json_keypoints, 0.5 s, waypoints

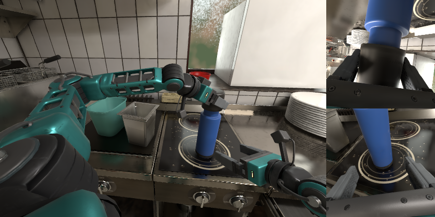R 476 185 113, 31 88 -36, 94 -33 -1, 94. L 525 302 246, 85 -20 -49, 22 97 0, 76. Camera 98 72 429, 56 70 -43, 78 -62 0
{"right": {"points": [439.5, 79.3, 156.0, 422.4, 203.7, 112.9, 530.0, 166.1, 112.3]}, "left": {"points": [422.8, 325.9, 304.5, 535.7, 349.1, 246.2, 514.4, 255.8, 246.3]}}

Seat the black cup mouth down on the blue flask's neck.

{"right": {"points": [439.3, 78.9, 157.0, 421.7, 203.4, 113.9, 529.4, 166.0, 112.8]}, "left": {"points": [422.5, 325.6, 285.3, 533.8, 341.0, 227.4, 515.9, 263.3, 227.1]}}
